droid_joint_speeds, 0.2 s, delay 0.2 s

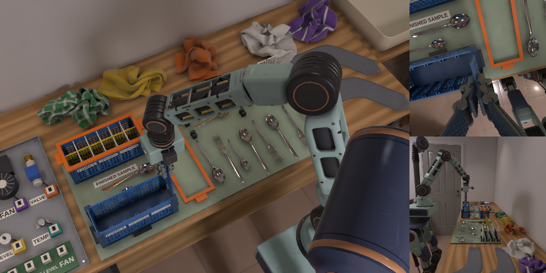R joints -4 27 40 107 -21 53 -126, 400 269 1053, 0 0 -100, -1 -100 0, 2. Torso joints 431. Base. Camera -107 456 2134, 44 -27 -86, -49 -87 2

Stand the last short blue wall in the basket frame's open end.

[-0.01, 0.02, -0.01, 0.03, -0.02, -0.04, 0.02, 1.00, 0.000, 0.000, 0.000, 0.00]
